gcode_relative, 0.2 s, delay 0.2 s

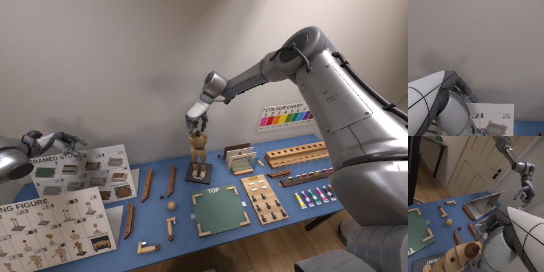R 668 -111 340, 0 -1 -100, -41 91 -1, 25, tips 14 22 134, 17 79 136, 7 47 80, -11 43 71. L 672 377 341, 15 -56 -82, -96 -28 2, 34, tips 13 -16 134, 17 -86 136, 7 -47 80, -11 -43 71. Base. Head -13 42. Camera 139 -17 804, 72 -17 -67, -23 -97 0

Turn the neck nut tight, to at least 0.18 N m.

T1 G91 G1 X-1.1 Y-0.4 Z0.0 A0.0 B-0.1 C0.2 S23.9
T1 M100 (index) -0.5 -2.0 0.0
T2 G91 G1 X-0.3 Y-0.3 Z0.3
